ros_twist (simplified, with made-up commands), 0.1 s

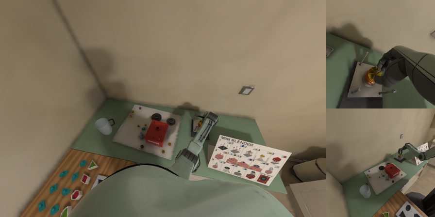R 410 -628 127, 4 -1 -100, 51 -86 3, 28, tips 20 33 148, 30 80 150, 8 80 149, -13 50 74. Base. Head -29 49. Camera 99 -39 952, 57 -31 -76, -48 -88 0

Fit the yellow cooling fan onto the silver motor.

twist: {linear: {x: 0.004, y: 0.000, z: 0.141}, angular: {x: 0.00, y: 0.00, z: 0.00}}
gripper: {position: 0.035}
thumb: {thumb_x: 0.000, thumb_y: 0.000, thumb_z: 0.000}
index: {index_x: 0.000, index_y: 0.000, index_z: 0.000}
middle: {middle_x: 0.005, middle_y: -0.014, middle_z: 0.001}
ring: {ring_x: 0.000, ring_y: 0.000, ring_z: 0.000}
cmd_vel: {linear: {x: 0.000, y: 0.000}, angular: {z: 0.00}}
head: {pan: 0.00, tilt: 0.00}
